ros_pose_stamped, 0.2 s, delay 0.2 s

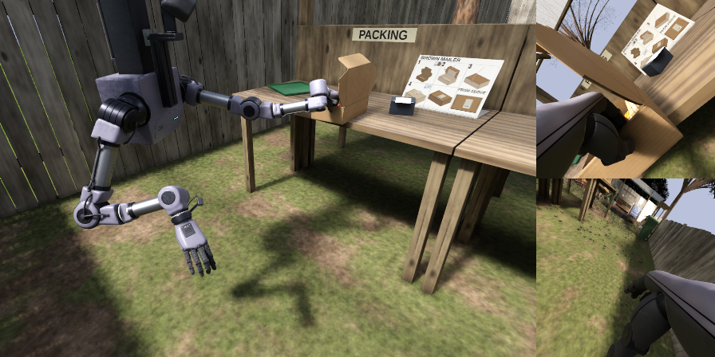R 361 -410 650, 7 0 -100, 74 -68 5, 96, tips 15 -12 123, 26 105 124, 5 106 125, -16 106 122, -40 102 103. L 738 436 919, 2 46 -89, -48 -78 -41, 5, tips 15 -37 124, 21 -56 125, 5 -57 125, -11 -40 62, -27 -37 57. Base. Camera 736 -1064 1332, -19 86 -48, 98 21 -3
right_pose: {position: {x: 0.3612, y: -0.4102, z: 0.6502}, orientation: {x: 0.915, y: 0.403, z: 0.034, w: 0.013}}
right_gripper: {position: 0.0960}
right_thumb: {thumb_x: 0.0150, thumb_y: -0.0121, thumb_z: 0.1231}
right_index: {index_x: 0.0259, index_y: 0.1054, index_z: 0.1244}
right_middle: {middle_x: 0.0050, middle_y: 0.1063, middle_z: 0.1253}
right_ring: {ring_x: -0.0161, ring_y: 0.1062, ring_z: 0.1217}
right_little: {little_x: -0.0397, little_y: 0.1020, little_z: 0.1032}
left_pose: {position: {x: 0.7382, y: 0.4364, z: 0.9191}, orientation: {x: -0.941, y: 0.242, z: 0.051, w: 0.231}}
left_gripper: {position: 0.0052}
left_thumb: {thumb_x: 0.0146, thumb_y: -0.0365, thumb_z: 0.1236}
left_index: {index_x: 0.0212, index_y: -0.0562, index_z: 0.1249}
left_middle: {middle_x: 0.0050, middle_y: -0.0573, middle_z: 0.1248}
left_ring: {ring_x: -0.0114, ring_y: -0.0399, ring_z: 0.0624}
left_little: {little_x: -0.0271, little_y: -0.0375, little_z: 0.0566}
base: {forward: 0.0000, left: 0.0000, turn_left: 0.000}

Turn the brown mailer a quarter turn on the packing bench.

right_pose: {position: {x: 0.3606, y: -0.4101, z: 0.6499}, orientation: {x: 0.915, y: 0.403, z: 0.034, w: 0.013}}
right_thumb: {thumb_x: 0.0150, thumb_y: -0.0120, thumb_z: 0.1231}
left_pose: {position: {x: 0.6989, y: 0.4563, z: 0.9210}, orientation: {x: -0.902, y: 0.360, z: 0.019, w: 0.237}}
left_gripper: {position: 0.0000}
left_thumb: {thumb_x: 0.0186, thumb_y: -0.0635, thumb_z: 0.1115}
left_index: {index_x: 0.0203, index_y: -0.0408, index_z: 0.1181}
left_middle: {middle_x: 0.0050, middle_y: -0.0431, middle_z: 0.1174}
left_ring: {ring_x: -0.0114, ring_y: -0.0404, ring_z: 0.0584}
left_little: {little_x: -0.0271, little_y: -0.0375, little_z: 0.0547}
base: {forward: 0.0000, left: -0.0001, turn_left: 0.000}
